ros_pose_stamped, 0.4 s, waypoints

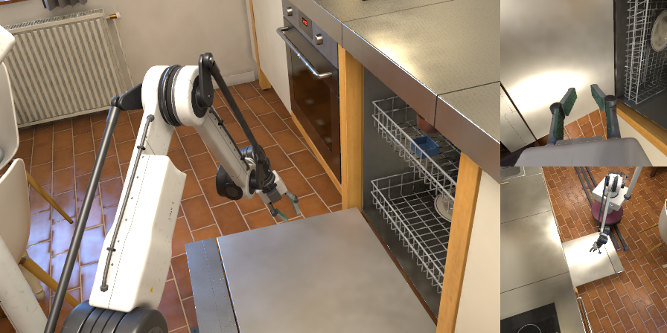R 740 211 452, 32 -24 -92, 73 -55 40, 31. Base. Camera -145 -529 1418, 59 59 -56, 64 -76 -12
pose: {position: {x: 0.7400, y: 0.2110, z: 0.4516}, orientation: {x: 0.877, y: 0.434, z: 0.091, w: 0.184}}
gripper: {position: 0.0309}
base: {forward: 0.0000, left: 0.0000, turn_left: 0.000}

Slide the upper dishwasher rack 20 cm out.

pose: {position: {x: 0.8122, y: 0.1419, z: 0.5287}, orientation: {x: 0.863, y: 0.427, z: 0.121, w: 0.244}}
gripper: {position: 0.0383}
base: {forward: 0.0000, left: 0.0001, turn_left: 0.000}
